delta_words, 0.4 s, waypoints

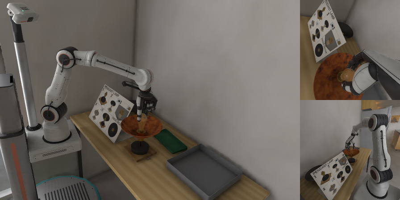R -1 649 1152, -5 97 -23, 26 23 94, 51, tips 26 30 177, 34 101 178, 9 104 178, -14 61 79, -31 60 72. Camera 905, 3 42 91, 100 -8 0

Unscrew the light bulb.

R near 2 ccw 39 tipleft 1 close 15t499517497i498490498m500490498r500500500l501500500
